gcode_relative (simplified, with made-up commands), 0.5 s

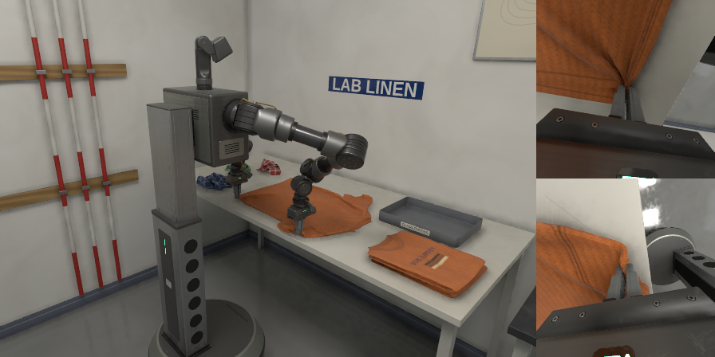R 278 -331 15, 0 0 -100, -100 0 0, 5. L 333 170 16, 1 0 -100, -100 1 -1, 5. Base. Camera -777 -1283 736, 64 70 -32, 74 -67 1

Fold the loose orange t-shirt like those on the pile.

T1 G91 G1 X3.9 Y0.6 Z0.0 A0.0 B0.0 C0.0 S6.7
T2 G91 G1 X4.0 Y0.3 Z0.1 A0.0 B0.0 C0.0 S0.0
